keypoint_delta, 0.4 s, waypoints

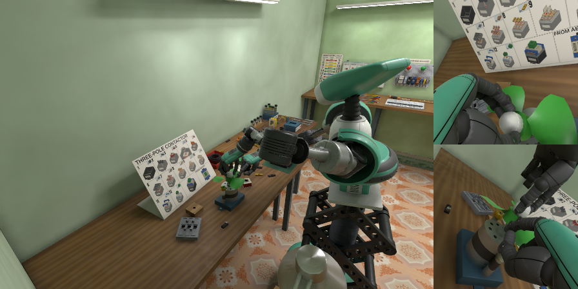R 119 671 981, -37 91 -19, -79 -42 -44, 0, tips 33 78 94, 29 110 121, 5 40 64, -10 37 59, -22 37 54. L 37 607 928, 1 100 0, 100 -1 4, 23, tips 15 -28 125, 24 -65 126, 6 -66 125, -10 -42 57, -22 -42 51. Base. Camera 1578, -2 44 90, 100 4 0

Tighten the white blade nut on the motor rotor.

R500500500t500501499i500499501m500500500r500500500l500500500 L499499499475501479522501523t502484496i499507498m500506498r499500500l500500501 B500500500
